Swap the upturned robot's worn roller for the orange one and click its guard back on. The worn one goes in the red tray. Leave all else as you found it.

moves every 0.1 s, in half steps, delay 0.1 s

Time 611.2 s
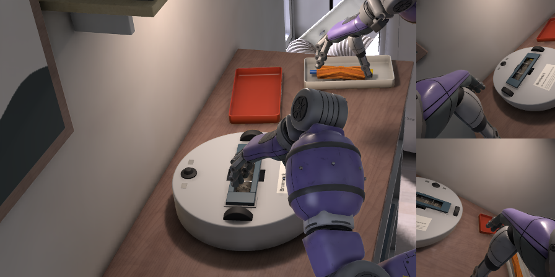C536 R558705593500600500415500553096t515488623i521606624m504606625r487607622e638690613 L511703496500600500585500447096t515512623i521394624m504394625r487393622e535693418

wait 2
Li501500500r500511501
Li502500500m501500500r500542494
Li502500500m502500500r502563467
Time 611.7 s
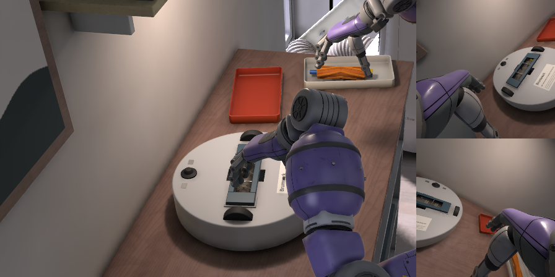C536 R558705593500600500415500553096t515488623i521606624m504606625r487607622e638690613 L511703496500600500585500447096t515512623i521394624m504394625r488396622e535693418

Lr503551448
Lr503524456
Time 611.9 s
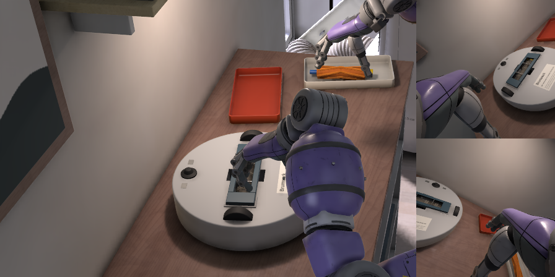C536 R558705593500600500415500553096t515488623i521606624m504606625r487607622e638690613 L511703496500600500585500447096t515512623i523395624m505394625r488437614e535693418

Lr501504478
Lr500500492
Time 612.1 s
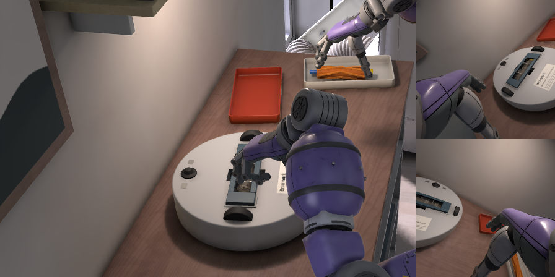C536 R558705593500600500415500553096t515488623i521606624m504606625r487607622e638690613 L511703496500600500585500447096t515512623i523394624m506394625r490460575e535693418

Lr500499496
Rm500498500
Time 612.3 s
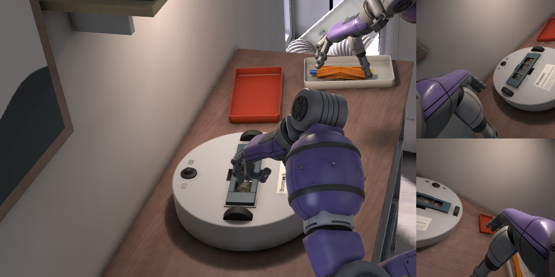C536 R558705593500600500415500553096t515488623i521606624m504606625r487607622e638690613 L511703496500600500585500447096t515512623i523394624m506394625r490461569e535693418

Ri498500500m500481499r500489501
Ri496500500m500456485r500458494
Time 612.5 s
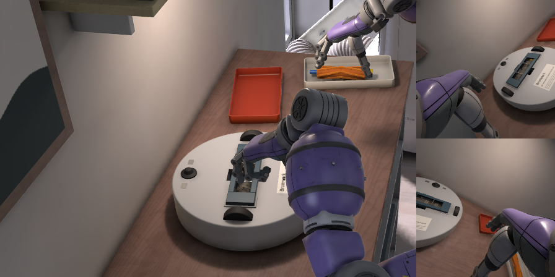C536 R558705593500600500415500553096t515488623i521606624m504606625r487607622e638690613 L511703496500600500585500447096t515512623i523394624m506394625r490460567e535693418

Ri495500500m502445462r502437467
Rm502459456r503449447
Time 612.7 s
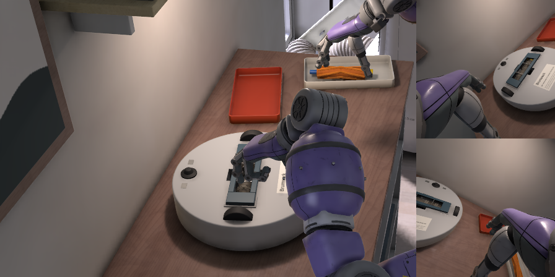C536 R558705593500600500415500553096t515488623i520606624m504594625r487599622e638690613 L511703496500600500585500447096t515512623i523394624m506394625r490460567e535693418

Ri498500500m502482469r502478457
Rr501496479
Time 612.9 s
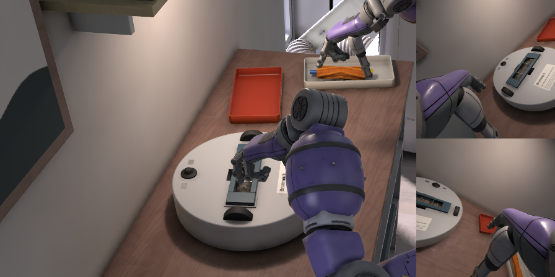C536 R558705593500600500415500553073t515488623i516605624m505548591r489543591e638690613 L511703496500600500585500447096t515512623i523394624m506394625r490460567e535693418

Rm500499494r500499493
Rm500500495r500500495
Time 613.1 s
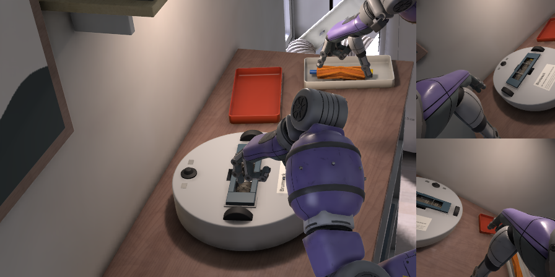C536 R558705593500600500415500553071t515488623i516605624m506544579r490540571e638690613 L511703496500600500585500447096t515512623i523394624m506394625r490460567e535693418

B501498502
B505493507
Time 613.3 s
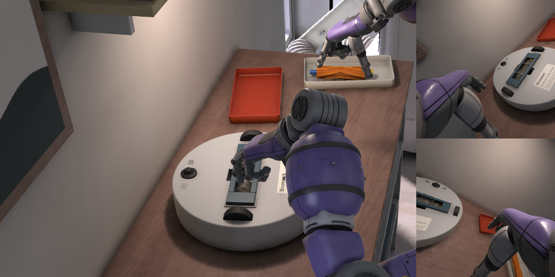C536 R558705593500600500415500553072t515488623i516605624m506543576r490539568e638690613 L511703496500600500585500447096t515512623i523394624m506394625r490460567e535693418

B510485515
B514478522
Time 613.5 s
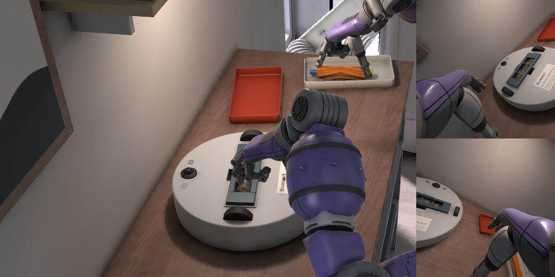C536 R558705593500600500415500553072t515488623i516605624m506544574r490540566e637690614 L511703496500600500585500448096t515512623i523394624m506394625r490460567e535693419

B518472527
B520469530
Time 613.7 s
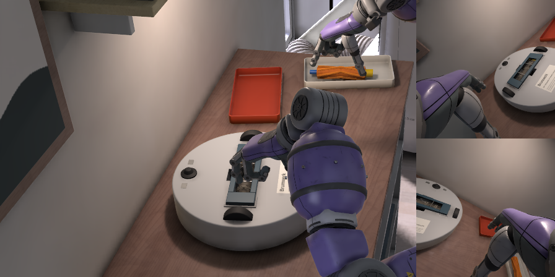C536 R554705596500600500413500550072t515488623i516605624m506544574r490540566e633690619 L510703497500600500587500450096t515512623i523394624m506394625r490460567e537693420

B522467533
B522467533
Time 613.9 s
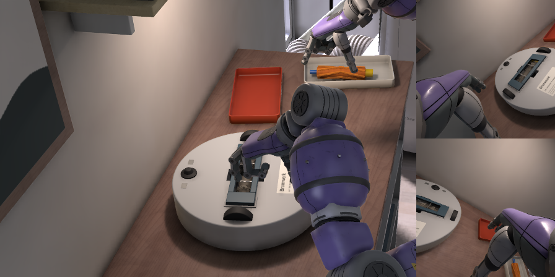C536 R549705600500600500411500546072t515488623i515605624m506544574r490540566e628690626 L510703499500600500589500454096t515512623i523394624m506394625r490460567e540693423

B521468531
B519471528
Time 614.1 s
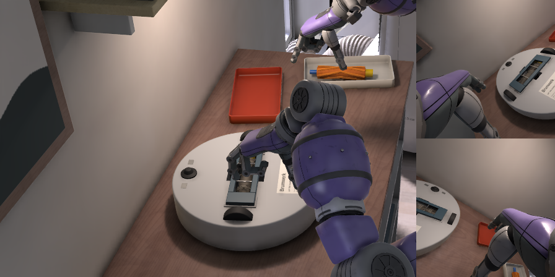C536 R544705603500600500409500542072t515488623i515605624m506544574r490540566e621690633 L509703501500600500591500458096t515512623i523394624m506394625r490460567e543693426

B516477523
B511484517
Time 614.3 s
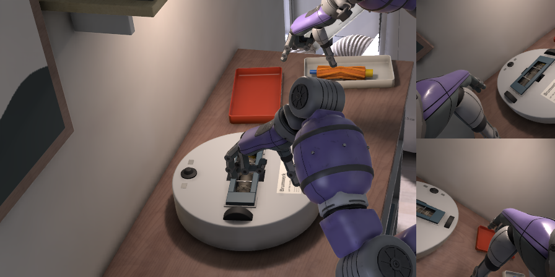C536 R539705607500600500407500538072t515488623i515605624m506544574r490540566e614690640 L508703503500600500593500462096t515512623i523394624m506394625r490460567e545693430

B505492509
hold
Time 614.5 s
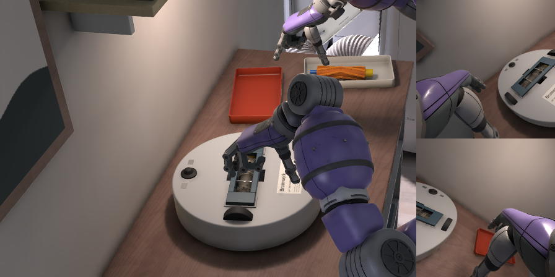C536 R535705609500600500406500535072t515488623i515605624m506544574r490540566e610690643 L507703504500600500594500465096t515512623i523394624m506394625r490460567e547693432

hold
hold
